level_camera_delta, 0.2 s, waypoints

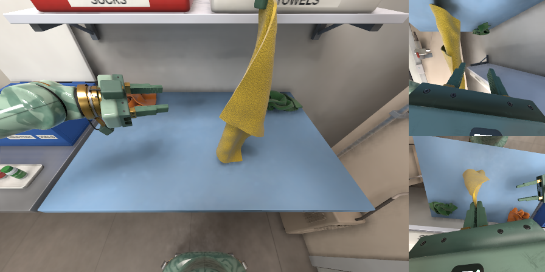R 92 23 289, 0 100 0, -94 0 -34, 3. L -111 202 293, 88 22 42, -34 -31 89, 51. Base. Head 0 50. Camera 1229, 0 77 64, 100 0 0

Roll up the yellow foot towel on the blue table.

R500500500500500500497 L504500493490502497500
